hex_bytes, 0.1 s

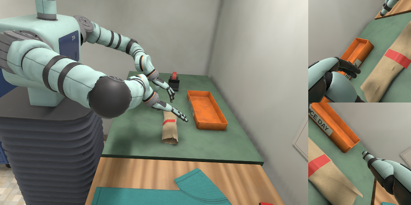R 75 457 656, 11 99 0, 99 -11 -1, 24, tips 47 87 62, 23 121 81, 4 127 89. L 72 451 846, 7 100 -1, -98 7 20, 76, tips 13 5 104, 18 -84 105, 3 -83 105. Base. Camera 1357, 3 49 87, 100 -6 0

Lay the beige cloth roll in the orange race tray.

7FB8037FF800800800B398008008008008008008008008008347E781D81F7EE7420E4800800800800800800800800800800800800
